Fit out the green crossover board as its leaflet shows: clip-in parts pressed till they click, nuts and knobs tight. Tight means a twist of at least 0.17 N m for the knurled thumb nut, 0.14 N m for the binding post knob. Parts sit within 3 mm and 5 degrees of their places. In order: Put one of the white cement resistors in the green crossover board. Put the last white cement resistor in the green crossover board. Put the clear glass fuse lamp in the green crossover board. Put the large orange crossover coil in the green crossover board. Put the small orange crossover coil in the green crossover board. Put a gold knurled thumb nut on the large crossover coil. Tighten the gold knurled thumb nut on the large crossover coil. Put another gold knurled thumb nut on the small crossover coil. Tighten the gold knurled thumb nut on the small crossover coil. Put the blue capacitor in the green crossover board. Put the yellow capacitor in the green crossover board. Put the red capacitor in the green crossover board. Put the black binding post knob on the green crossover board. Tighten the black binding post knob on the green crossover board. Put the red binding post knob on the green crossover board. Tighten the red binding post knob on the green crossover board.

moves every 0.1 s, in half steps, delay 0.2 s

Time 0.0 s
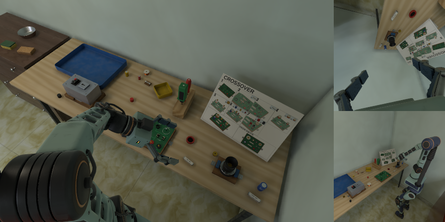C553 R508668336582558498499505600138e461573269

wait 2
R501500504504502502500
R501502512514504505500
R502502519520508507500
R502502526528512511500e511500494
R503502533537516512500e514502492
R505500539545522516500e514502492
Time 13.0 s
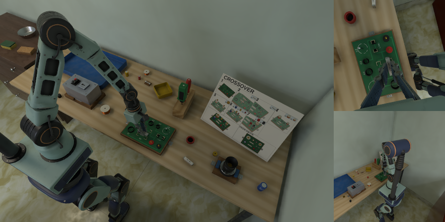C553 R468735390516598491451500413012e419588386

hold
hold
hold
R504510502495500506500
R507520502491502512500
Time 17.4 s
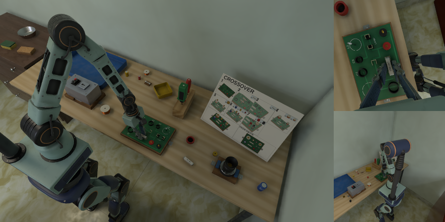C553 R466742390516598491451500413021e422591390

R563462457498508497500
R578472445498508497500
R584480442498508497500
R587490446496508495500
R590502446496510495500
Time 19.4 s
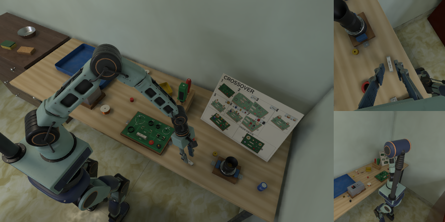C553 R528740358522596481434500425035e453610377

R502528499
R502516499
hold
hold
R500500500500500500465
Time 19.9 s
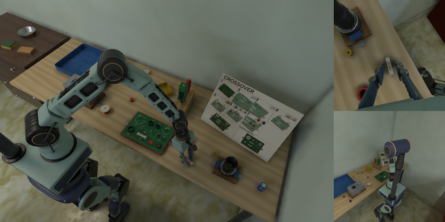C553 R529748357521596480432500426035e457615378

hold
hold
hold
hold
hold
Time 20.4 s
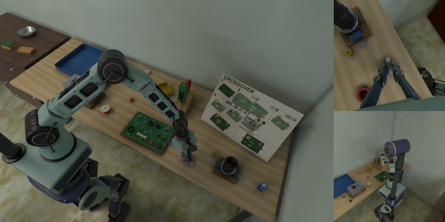C553 R529748357521596480432500426013e457615378

R500496500
R500482500
R500466500
R500456500
R497456500
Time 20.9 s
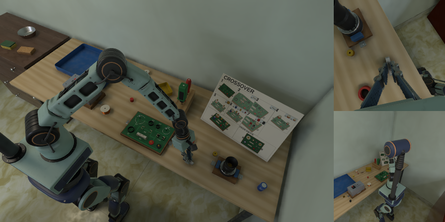C553 R529745358522596480432500426012e456614378

R497472500
R500490500500500500500
hold
hold
R485496514500498500500
R468490530500496500500
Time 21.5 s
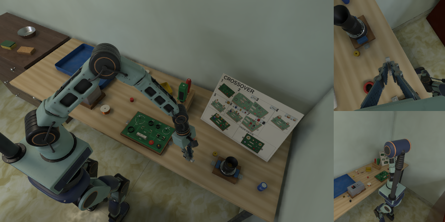C553 R528738358522596480433500426012e452608377

R450486546500494500500
R438486558500492500500
R430490564500492500500
R426494565498492501500
R425498563500490503500
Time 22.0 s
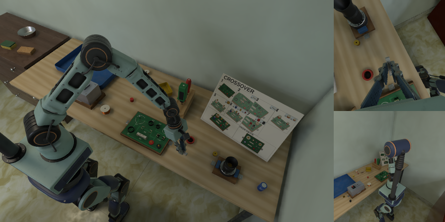C553 R516735369524595482437501423012e441601384

R423500564501490502500
R421498561500492500500
R421496558498492501500
R420496560500490503500
R421498558501490502500
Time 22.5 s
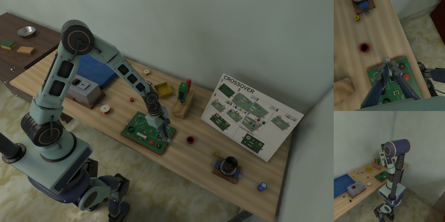C553 R494734386525595483444500417012e425595394

R426504552500492500500
R433510547500494500500
R454518533
R475524520500498503500
R489518509
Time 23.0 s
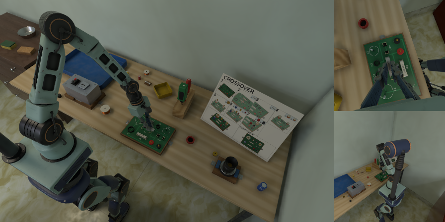C553 R474735400526595485450500413012e411594401

hold
hold
R500500500
hold
R500506500498500504500
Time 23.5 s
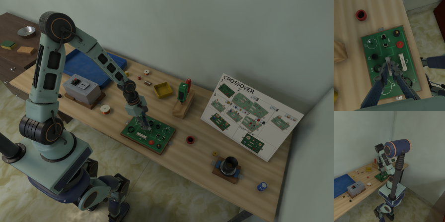C553 R472738401525596485451500413012e411595402

R498516501495500509500e527512502
R498520501493500510500
R500512500
R500504500
R499504498
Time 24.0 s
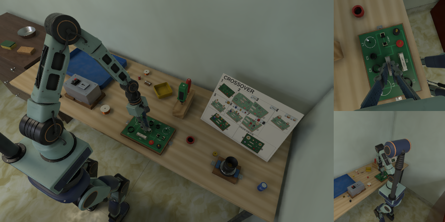C553 R472741401520596482451493413012e416597403

R502504499
R504502499
R504504499499500498500
R502504499498500497500
R501504502496500495500
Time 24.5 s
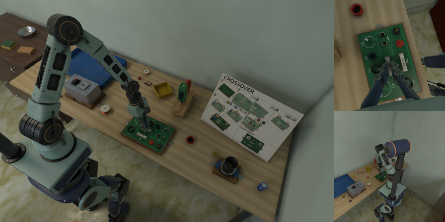C553 R472742401520596482451494413012e416598404

R504504505
R504502505503500498500
R501502502511500494500
R499500498512500493500
R497500500508500497500
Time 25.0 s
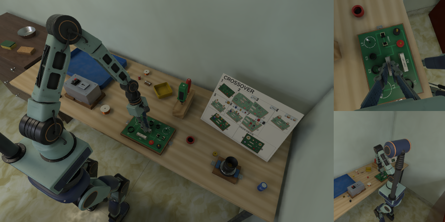C553 R472742401523596481451495413012e414598406

hold
R500500500
hold
hold
R500508500
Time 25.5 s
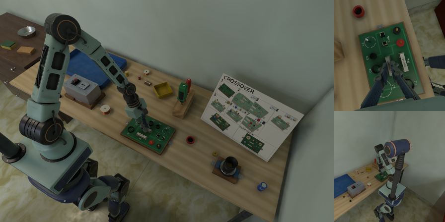C553 R471742401525596486451500413012e414597404

R500516500
R500520500
R500526500
R500526500
hold
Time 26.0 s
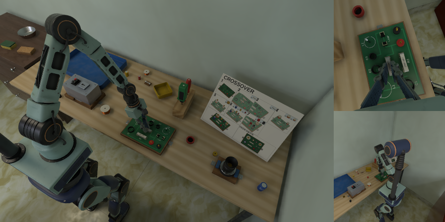C553 R471743401526595486450500413012e414598405

hold
R500512500
R500500500
R500496500
hold
hold
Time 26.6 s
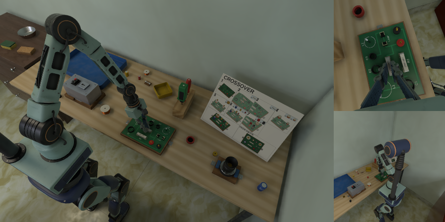C553 R471743401526596486451500413012e414598405

R500498500500500500500
R500500500500500500510
R500500500500500500509
hold
hold
R498498501
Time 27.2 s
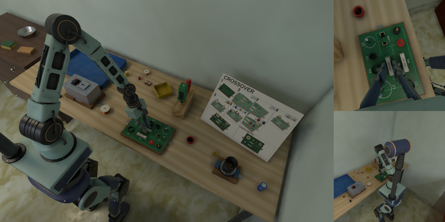C553 R471743401526595486451500413021e414598405

R498480507
R499460518499500498512
R509456548497502492500
R518466579494504489500
R521476600493504491500
R518480605493502490500
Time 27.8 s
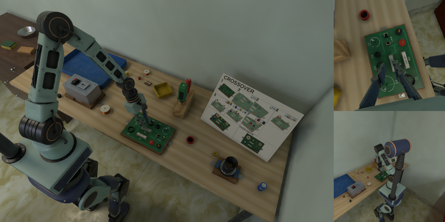C553 R472735409529594484450501413033e405597407

R511486605494502489500
R502490607497502492500
R491496606498502494500
R485500605499504496500
R481504606
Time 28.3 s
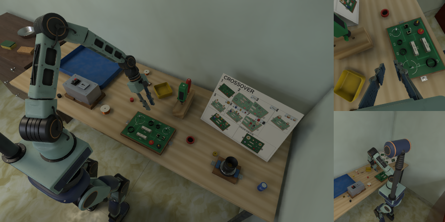C553 R475731438535591478447500415033e395608420

R478508606502502503500e508542527
R479508604505502506500
R485508605506502508500
R488512605508502507500
R491514606509502508500
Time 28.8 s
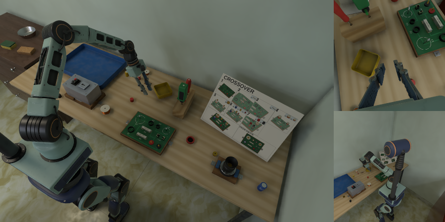C553 R469732467533592478445499417033e397622429

R494516600509502511500
R497520591509502511500
R500526566508502507500
R502526539505500504500
R502516519
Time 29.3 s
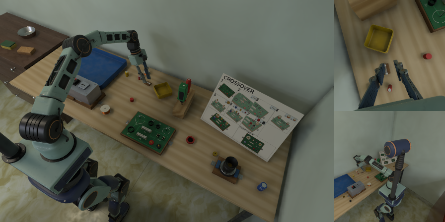C553 R466736494524596482443499418033e408643434

R504506505503500500500
hold
hold
R503518498500502500500
R506534495500504500500
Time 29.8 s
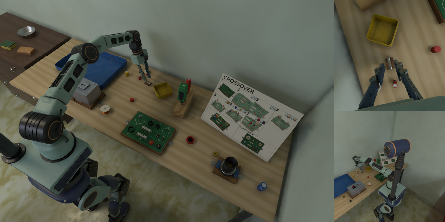C553 R467739497523596484442500418033e410647435

R506538495
R503526498
R502514499
hold
hold
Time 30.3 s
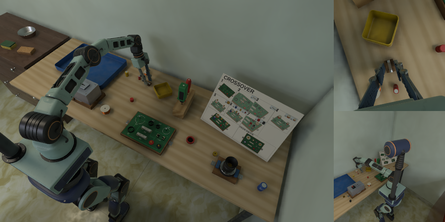C553 R468747496522596484441500419033e411651435

R500500500500500500467
hold
hold
hold
hold
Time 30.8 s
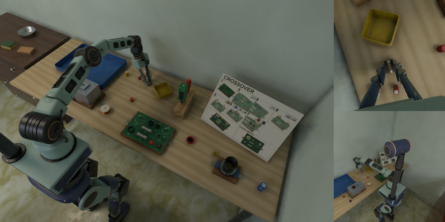C553 R468747496522596484441500419014e411651435

hold
R500496500
R500482500
R500466500
R500454500
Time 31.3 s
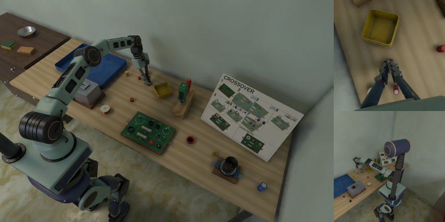C553 R468745496522596484441500419010e411650435

R499456498
R499472498
hold
hold
hold
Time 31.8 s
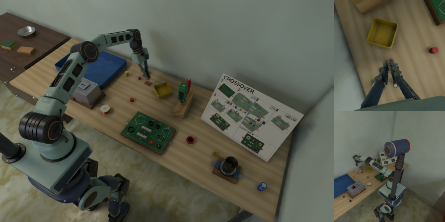C553 R468737496522596484441500419010e410645434

R500488480499500498500
R500474454496498495500
R499460430495498494500
R500456414493498490500
R503458402493498491500
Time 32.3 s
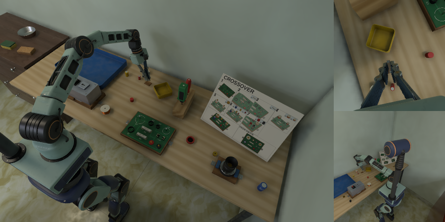C553 R468732487525595482442500419010e405632432

R503464396491498492500
R508470395492498493500
R511478393492498493500
R513488392494498495500
R517496394495498496500
